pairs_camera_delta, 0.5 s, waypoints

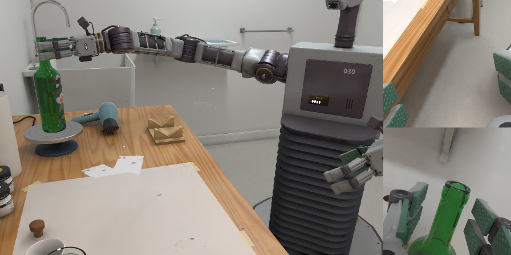R -443 -235 990, -93 20 -31, -37 -34 86, 60. L 341 108 766, -62 43 65, 61 -25 75, 112. Camera 469, 1 -93 -36

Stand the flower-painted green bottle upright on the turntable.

R: position x=+70 y=-19 z=+25 rotation rx=+0.0 ry=-0.1 rz=+0.1 grip=+52 | L: position x=+0 y=+0 z=-1 rotation rx=+0.0 ry=+0.0 rz=+0.1
